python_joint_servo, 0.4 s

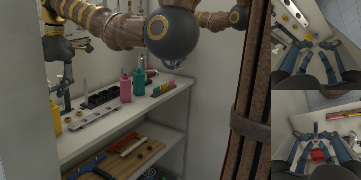R joints 62 -1 -44 94 0 -93 -55, 515 -373 944, 0 0 -100, 80 60 0, 24, tips 0 -21 177, 21 0 178, 0 22 177, -22 0 178. L joints -57 -22 60 115 13 -99 14, 468 403 1045, 8 10 -99, -97 -20 -10, 35, tips 0 27 179, 27 0 179, 0 -27 179, -27 0 179. Torso joints 715. Base. Camera -252 820 1354, 61 -70 -37, -75 -66 -1
right.servo_j([1.076, -0.015, -0.765, 1.638, -0.006, -1.623, -0.954])
right.gripper.move(0.024)
right.move_thumb(0.000, -0.021, 0.177)
right.move_index(0.021, 0.000, 0.178)
right.move_middle(0.000, 0.022, 0.177)
right.move_ring(-0.022, 0.000, 0.178)
left.servo_j([-0.999, -0.383, 1.051, 2.011, 0.230, -1.720, 0.246])
left.gripper.move(0.035)
left.move_thumb(0.000, 0.027, 0.179)
left.move_index(0.027, 0.000, 0.179)
left.move_middle(0.000, -0.027, 0.179)
left.move_ring(-0.027, 0.000, 0.179)
torso.move(0.715)
base.move(0.000, 0.000, 0.000)

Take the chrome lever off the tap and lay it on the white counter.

right.servo_j([1.091, -0.019, -0.711, 1.485, -0.018, -1.466, -0.963])
right.gripper.move(0.009)
right.move_thumb(0.001, 0.007, 0.158)
right.move_index(-0.022, -0.002, 0.144)
right.move_middle(0.000, -0.018, 0.147)
right.move_ring(0.020, -0.001, 0.146)
left.move_thumb(0.000, 0.027, 0.180)
left.move_middle(0.000, -0.028, 0.179)
left.move_ring(-0.028, 0.000, 0.179)
